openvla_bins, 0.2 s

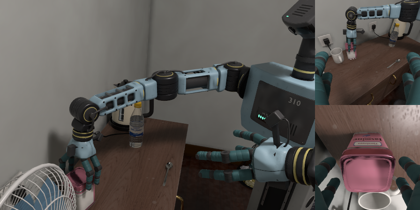R -246 225 817, -15 95 28, 87 26 -41, 93, tips 19 -55 131, 19 54 131, -19 55 131, -19 -54 131. L 136 97 534, -67 -1 74, 72 -25 65, 112, tips 19 66 131, 19 -66 131, -19 -66 131, -19 66 131. Camera 679, 8 -90 -42

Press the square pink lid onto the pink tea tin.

128 128 128 128 128 128 223 128 130 128 128 126 128 128 127 128 128 130 128 128 128 128 128 128 128 255 128 128 128 128 128 128 128 128 128 128 128 128
